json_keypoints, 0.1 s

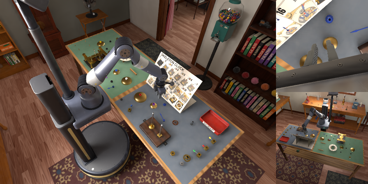R 500 -235 90, 0 0 -100, -34 -94 0, 25. Base. Camera -109 -792 1099, 38 52 -77, 80 -60 -1
{"arm": {"points": [499.9, -235.0, 209.7, 507.2, -213.5, 89.7, 491.8, -255.5, 89.6]}, "base": [0.0, 0.0, 0.000]}

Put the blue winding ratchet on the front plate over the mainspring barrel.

{"arm": {"points": [513.3, -275.7, 206.1, 519.3, -253.9, 86.2, 506.2, -296.6, 86.1]}}
